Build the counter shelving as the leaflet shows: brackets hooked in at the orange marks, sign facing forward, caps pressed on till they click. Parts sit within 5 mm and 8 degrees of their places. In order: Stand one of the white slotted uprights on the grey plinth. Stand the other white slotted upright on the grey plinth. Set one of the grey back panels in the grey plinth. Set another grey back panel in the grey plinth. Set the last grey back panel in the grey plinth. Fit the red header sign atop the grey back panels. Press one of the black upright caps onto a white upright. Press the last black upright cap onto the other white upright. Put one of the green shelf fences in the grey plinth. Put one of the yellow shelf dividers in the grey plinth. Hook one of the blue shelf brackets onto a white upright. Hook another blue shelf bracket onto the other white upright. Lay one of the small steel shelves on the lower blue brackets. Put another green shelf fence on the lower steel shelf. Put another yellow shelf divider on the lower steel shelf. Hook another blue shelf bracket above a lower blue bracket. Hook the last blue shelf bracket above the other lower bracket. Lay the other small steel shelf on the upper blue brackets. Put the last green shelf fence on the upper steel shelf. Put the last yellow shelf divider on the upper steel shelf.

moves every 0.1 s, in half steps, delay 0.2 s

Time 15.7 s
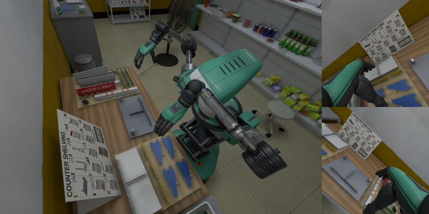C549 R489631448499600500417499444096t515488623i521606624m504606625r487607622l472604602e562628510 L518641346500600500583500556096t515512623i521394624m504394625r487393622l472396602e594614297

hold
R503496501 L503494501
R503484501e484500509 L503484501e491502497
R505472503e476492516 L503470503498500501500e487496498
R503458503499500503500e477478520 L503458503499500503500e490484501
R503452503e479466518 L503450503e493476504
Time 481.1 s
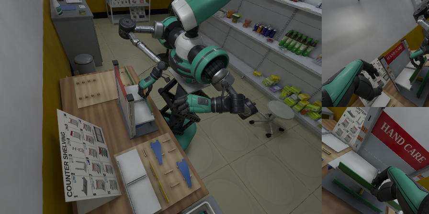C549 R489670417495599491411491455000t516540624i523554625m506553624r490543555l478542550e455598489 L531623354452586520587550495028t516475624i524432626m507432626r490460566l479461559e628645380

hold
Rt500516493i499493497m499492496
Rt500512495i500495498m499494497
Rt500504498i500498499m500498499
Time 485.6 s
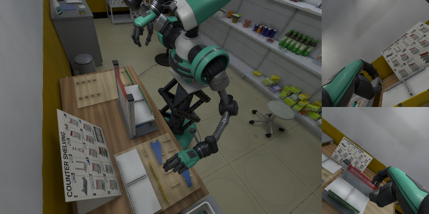C549 R486584426496599489414491450024t515527624i524566625m506566625r490541566l479539560e465564512 L523670305442573465564568535025t515473625i524434625m507433625r490460566l479461560e617663396

R465428592487486506500e506524601 L486530452512488441500e416526437
R459458611486482509500e501556616 L487528454512490441500e416512431
R454484621486480509500e508580630 L489538460511494446500e433496432
R453496625486480509500e523592633 L489548466510496454500e454482437
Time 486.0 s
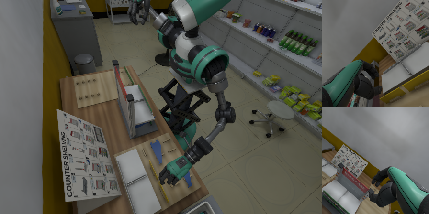C549 R480567442493598481419483444024t515527624i524566625m506566625r490541566l479539560e468564529 L521678296477592468581536546025t515473625i524433625m507433625r490460566l479461560e608664383

R455500625486480509500e539602628 L495554478506498468500
R457500624484480509500 L499548490
R455502625484480509500 L502534499
R453504625484482509500 L501514502
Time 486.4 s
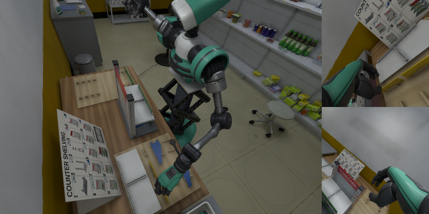C549 R470566467489595470429471435024t515527624i524566625m506566625r490541566l479539560e472582556 L520688290505596474586509549025t515473625i524433625m507433625r490460566l479461560e598662371

R455518623484482509500 L500502500
R456538616486482509500
R461564606488484508500e628572550
R466584594488486508500e618572530
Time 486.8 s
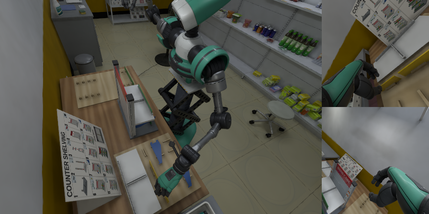C549 R461569491487590458441459430024t515527624i524566625m506566625r490541566l479539560e492600576 L520691290505596473586510549025t515473625i524433625m507433625r490460566l479461560e598662371

R472602575490488508500e606570513 Le499502498
R479614558494492506500e593566501
R489620535497494503500
R496626518
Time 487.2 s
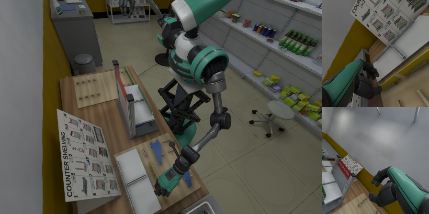C549 R454586508487586450450451429024t515527624i524566625m506566625r490541566l479539560e517615583 L520691290504596473586510549025t515473625i524433625m507433625r490460566l479461560e598663371

R499624504
R502616499
R502594499
R501568502500500500500
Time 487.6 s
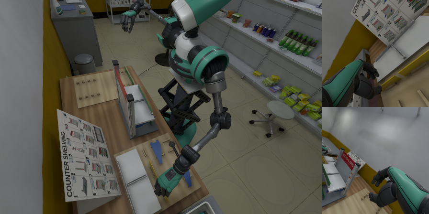C549 R453612512488585449452450428024t515527624i524566625m506566625r490541566l479539560e534625581 L520691290504596473586510549025t515473625i524433625m507433625r490460566l479461560e598663371

R501538502
hold
hold
hold
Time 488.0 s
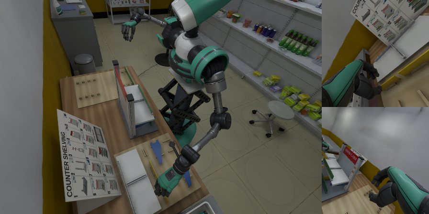C549 R453624512488585449452450428024t515527624i524566625m506566625r490541566l479539560e541629579 L520691290504596473586510549025t515473625i524433625m507433625r490460566l479461560e598663371

L503514501500502500500
L505530503500506500500
L503538503
L502536499
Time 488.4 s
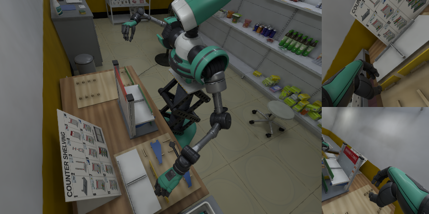C549 R453624512488585449452450428024t515527624i524566625m506566625r490541566l479539560e541628579 L521693290504596473587510548025t515473625i524433625m507433625r490460566l479461560e598663372

L500534500
L500526500
L500514500
hold
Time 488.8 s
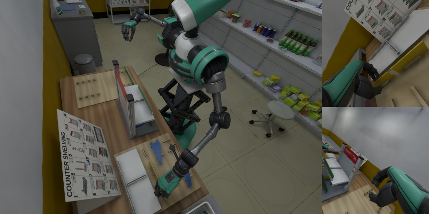C549 R453624512488585449452450428024t515527624i524566625m506566625r490541566l479539560e541628579 L521700291504596473588510547025t515473625i524433625m507433625r490460566l479461560e598664373

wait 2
Lt500494500i500505500m500504500
L500500500499502498500
Lt500494500i500505500m500504500
L500500500500500500500t500494500i500505500m500504500
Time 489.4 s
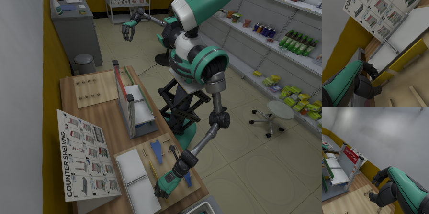C549 R453624512488585449452450428024t515527624i524566625m506566625r490541566l479539560e541628579 L521701290504596473588510547023t515472625i524434625m507434625r490460566l479461560e597665374

Lt500495500i500505500m500504500
Lt500494500i500505500m500505500
Lt500494500i500506500m500505500
Lt500494500i500505500m500505500
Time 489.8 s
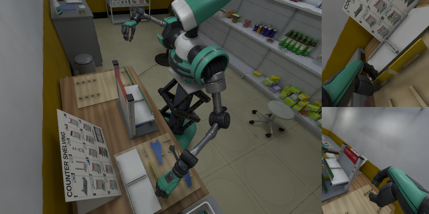C549 R453624512488585449452450428024t515527624i524566625m506566625r490541566l479539560e541628579 L521701290504596473588510547009t515464625i524441626m507440625r490460566l479461560e597664374

Li500505499m500505500
Lt500497499i500502499m500501500
Lt501490496i499505498m499503498r500500499l500500499
Lt502483493i498508497m499505497r500500497l500500497
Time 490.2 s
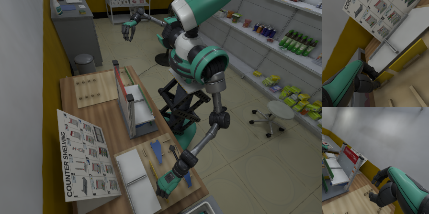C549 R453624512488585449452450428024t515527624i524566625m506566625r490541566l479539560e541628579 L521701290504596473588510547000t515460626i524446626m507445626r490460566l479461560e597664374

Lt502479491i497510496m499508495l501500497
Lr500500497
R500500500 Lt502481492i497511496r500500497l501499497
Re497510497
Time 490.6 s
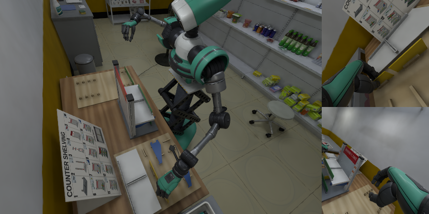C549 R453624512488585449452450428024t515527624i524566625m506566625r490541566l479539560e541628579 L521701290504596473588510547000t515458624i524446626m506445625r490460564l479461558e597664374

Lr500500497l500500498
Lr500500497l500500498
hold
L500488500r500499497l500499498
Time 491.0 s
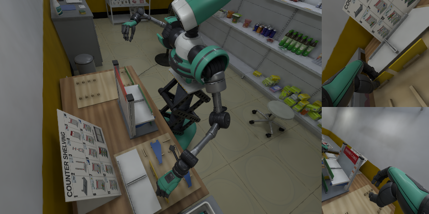C549 R453624512488585449452450428024t515527624i524566625m506566625r490541566l479539560e541630578 L521701290504596473588510547000t515458624i524446626m506445625r490460561l479460555e597664374

L500464500
L502430499
L502400499r500499499l500499499e510476473
L500380500e507470464
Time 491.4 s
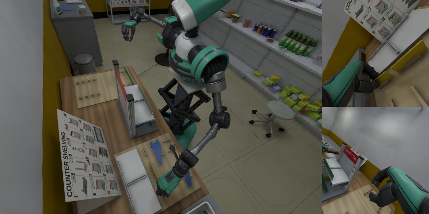C549 R453624512488585449452450428024t515527624i524566625m506566625r490541566l479539560e541630578 L521699291504596473588509547000t515458624i524446626m506445625r490459557l479459552e598664374

L500372500e501466458
L500370500r499499499e496464455
L500366500
L497366503500502500500
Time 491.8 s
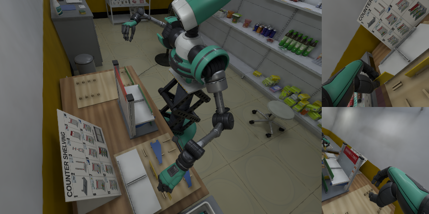C549 R453624512488585449452450428024t515527624i524566625m506566625r490541566l479539560e541630579 L521676290504596472588510547000t515458624i524447626m506445625r490458557l478458551e599658367

L494368506
L483372512500506500500
L470374518499510503500
L457382529499514504500
